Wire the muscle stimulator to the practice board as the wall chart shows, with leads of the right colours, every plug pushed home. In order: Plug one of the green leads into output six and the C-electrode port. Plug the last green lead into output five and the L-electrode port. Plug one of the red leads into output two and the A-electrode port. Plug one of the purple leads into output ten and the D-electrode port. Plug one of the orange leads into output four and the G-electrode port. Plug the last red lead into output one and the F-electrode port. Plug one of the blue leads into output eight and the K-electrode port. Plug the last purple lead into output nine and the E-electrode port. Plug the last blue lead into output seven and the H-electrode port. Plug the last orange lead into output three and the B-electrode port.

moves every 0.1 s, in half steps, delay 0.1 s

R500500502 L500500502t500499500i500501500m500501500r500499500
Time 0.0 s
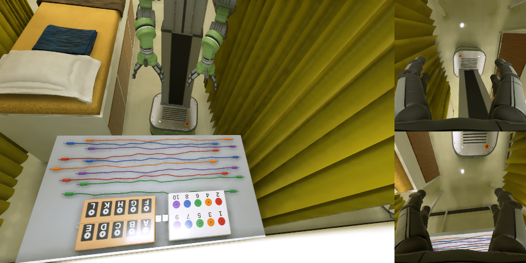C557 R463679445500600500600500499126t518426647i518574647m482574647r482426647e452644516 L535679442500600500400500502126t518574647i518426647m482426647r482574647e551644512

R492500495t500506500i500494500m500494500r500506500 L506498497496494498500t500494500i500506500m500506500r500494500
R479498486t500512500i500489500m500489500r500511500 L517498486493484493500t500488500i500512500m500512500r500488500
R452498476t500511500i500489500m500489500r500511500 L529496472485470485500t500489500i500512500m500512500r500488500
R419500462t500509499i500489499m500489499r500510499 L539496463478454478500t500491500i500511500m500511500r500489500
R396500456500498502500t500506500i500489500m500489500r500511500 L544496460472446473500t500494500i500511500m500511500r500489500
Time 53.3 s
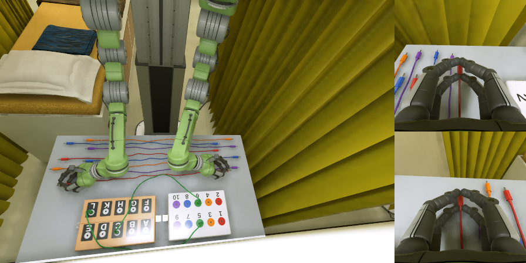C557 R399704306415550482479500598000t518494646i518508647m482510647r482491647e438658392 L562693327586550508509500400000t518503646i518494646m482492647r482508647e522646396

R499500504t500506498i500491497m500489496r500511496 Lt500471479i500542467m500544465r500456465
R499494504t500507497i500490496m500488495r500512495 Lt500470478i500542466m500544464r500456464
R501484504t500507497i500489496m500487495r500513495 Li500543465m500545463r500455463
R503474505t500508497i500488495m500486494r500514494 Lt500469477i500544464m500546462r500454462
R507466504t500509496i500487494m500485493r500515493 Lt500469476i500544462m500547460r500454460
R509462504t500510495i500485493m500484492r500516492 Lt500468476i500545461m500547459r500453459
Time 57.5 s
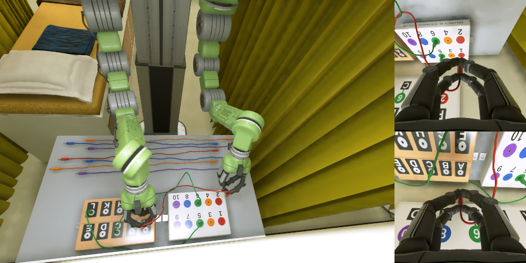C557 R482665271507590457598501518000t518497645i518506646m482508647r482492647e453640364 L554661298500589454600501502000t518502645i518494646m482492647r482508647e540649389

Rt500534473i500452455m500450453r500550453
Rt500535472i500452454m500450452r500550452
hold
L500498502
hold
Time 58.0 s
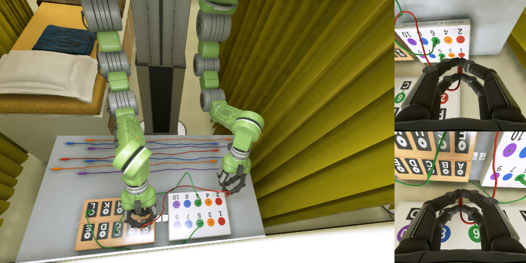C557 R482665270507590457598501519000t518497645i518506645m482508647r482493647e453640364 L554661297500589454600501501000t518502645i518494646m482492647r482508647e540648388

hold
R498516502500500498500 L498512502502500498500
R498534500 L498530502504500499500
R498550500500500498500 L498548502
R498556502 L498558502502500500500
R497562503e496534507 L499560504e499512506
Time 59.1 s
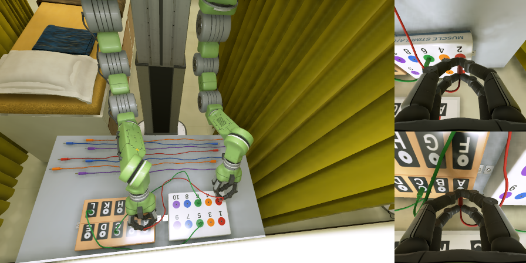C557 R482687270508590457598500519000t518497645i518506645m482508647r482493647e452649368 L554681297500590457600500501000t518502645i518494646m482492647r482508647e539657393

R498510502 L500510502
R498508502 L500510502
R500508502 L498508502
R500506502 L499506504
R499504504
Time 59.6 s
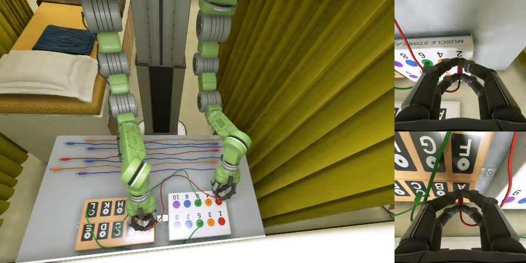C557 R482691270508590457598500519000t518497645i518506645m482508647r482492647e451650368 L554685297500590456600500501000t518502645i518494646m482492647r482508647e539658394

L500502502
hold
hold
hold
R498506502 L498506502
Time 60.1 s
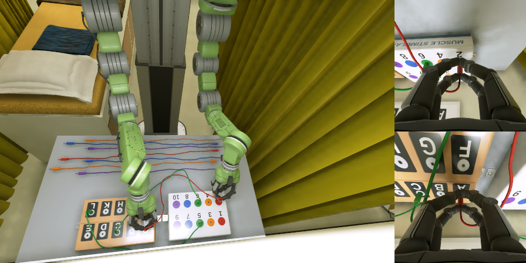C557 R482691270508590457598500519000t518497645i518506645m482508647r482492647e451650368 L554685297500590456600500501000t518502645i518494646m482492647r482508647e538658395

R498514500 L498514502
R498518500 L500518502
R498520502 L500520500
R498526502 L498524500
R498530500 L498530500
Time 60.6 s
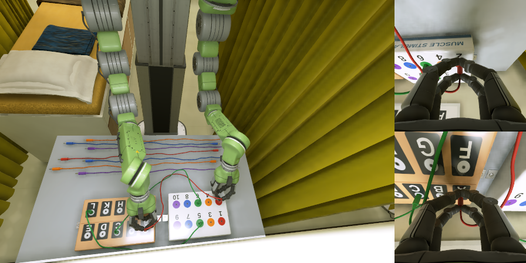C557 R482693270509589456598500519000t518497645i518506645m482508647r482492647e451650369 L554687297501589455600500501000t518502645i518494646m482492647r482508647e538659395

R498530498 L500530498
R498536500 L500534498
hold
R498536498
hold
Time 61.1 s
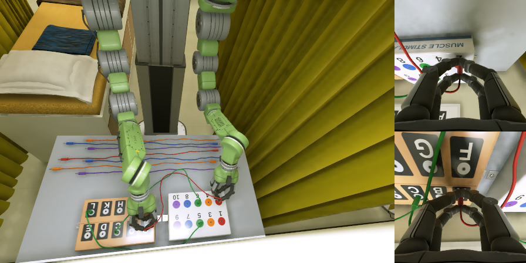C557 R482694270509588454598500519000t518497645i518506645m482509646r482492646e451651369 L554688297501588453600500501000t518502645i518494646m482492647r482508647e538660396

hold
R498524500t500531475i500455460m500452458r500547458 L498522498t500468475i500546459m500548457r500452457
R498514500t500517489i500471481m500468480r500531480 L498512500t500483488i500530480m500532478r500468478
R498506500t500498499i500496497m500493496r500506496 L500504500t500502499i500504497m500506496r500494496
R498500502t500491502i500507501m500504500r500495500 L500498502t500510502i500494501m500496500r500505500
R497496503i500507501m500505500r500494500 L499494504i500493501m500495500r500506500
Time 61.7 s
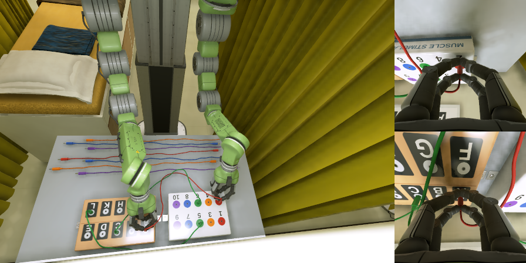C557 R482693270509589456598500519000t518494645i518506645m482509646r482492646e451651369 L554688297500590456600500501000t518506645i518494645m482491646r482508646e538660396

R496488509m500505501r500494501 L498486508m500495500
R496474518m500504501r500497501 L498474518t500502500
R495462523t500499500m500501500 L499462524m500499500r500501500
R494448529502498502500r500501500 L499456526500502498500m500501500r500499500
R491438533505494505500m500499500 L499454524506506493500
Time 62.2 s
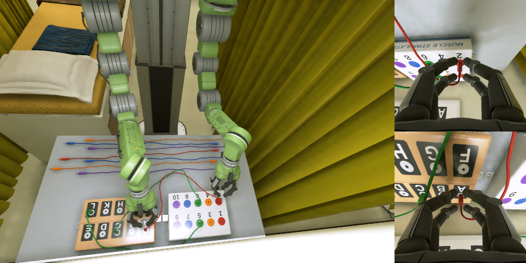C557 R482688274508590457598500519008t518488647i518512646m482514647r482486647e451652370 L554683301501590456600500501009t518512647i518488647m482486646r482513647e538659397

R480432539513486517500 L501448525515516485500
R467432542521476527500 L502444527525524477500
R454446541526470532500 L504450528530530474500
R444466541527468534500 L506464528533532470500
R436482542527468536500 L510484531535532471500
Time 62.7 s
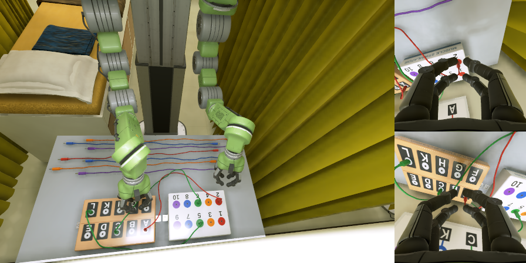C557 R475673283498595469593513535009t518488647i518512646m482513647r482487647e451644369 L555671307509595470598486484009t518512646i518487647m482488646r482512646e538649392

R434490541527468536500 L511500535535532471500
R432494541529468537500 L514510538533532468500
R432494541529468537500 L514516538533534470500
R434498541527468536500 L515518536533532470500
R436502542527468538500 L515520536531532470500
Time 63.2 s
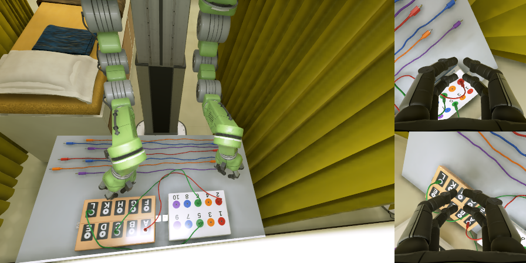C557 R455670295470595490568528568009t518488647i518512646m482513647r482487647e450634371 L560671318532595496579471446009t518512646i518487647m482488646r482512646e534640392

R438508542529468539500 L515520536531532470500
R442514541529468537500 L515522536533532470500
R444520541527468536500 L513522535533532470500
R446524542527468536500 L512522537531532470500
R448528544527468536500 L512522537531532470500
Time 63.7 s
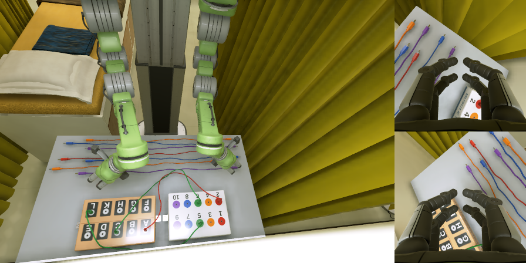C557 R440673305444583498538527589009t518488647i518512646m482513647r482487647e449632378 L565676326556583508553473419009t518512646i518487647m482488646r482512646e530640397

R448528544525468536500 L511526535533532468500
R448532542525468536500 L512530531533532468500
R449538540525468536500 L513536525531532470500
R447550536524472534500 L517544518528528475500
R447562528519478527500 L520552510523524478500
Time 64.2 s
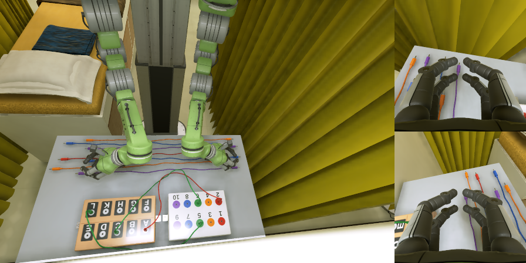C557 R424682317419558494499508600009t518488647i518512646m482513647r482487647e446639390 L569685335581558509516492402009t518512646i518487647m482488646r482512646e527646406

R458560516511486517500 L519548506513516486500
R472550508505494507500 L514536503505506495500
R485532503 L510522502500502498500
R491518502 L506512501
R496508501 L503504503
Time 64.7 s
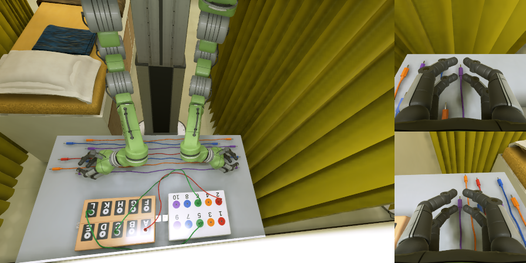C557 R416694319414550491490500599009t518488647i518512646m482513647r482487647e443647395 L573694336586550506507500400009t518512646i518487647m482488646r482512646e527651408

R497502503500500500500
hold
R500498502 L500500502
hold
hold
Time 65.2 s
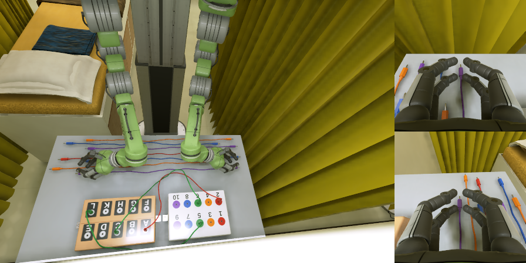C557 R415695319414550491490500599009t518488647i518512646m482513647r482487647e442648395 L574695336586550505507500400009t518512646i518487647m482488646r482512646e527652408

R498520500e502500492 L502518498500496500500
R495540497 L505538495500494500500e500500473
R491540496e502506492 L509538496e500502480
R490528498e498512498 L510528500e501500494
R489518502 L509520504
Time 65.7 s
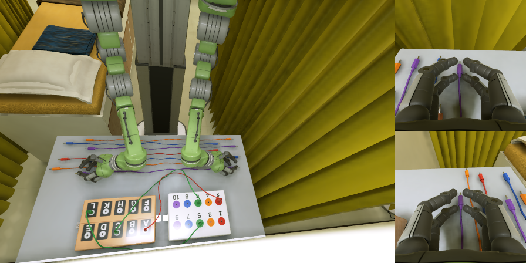C557 R414702318414550491490500599009t518488647i518512646m482513647r482487647e443649393 L575702335586550508509500400009t518512646i518487647m482488646r482512646e527652405

R491512504 L509512506
R491506504 L507504504
hold
L502502500m500499501
R496506501
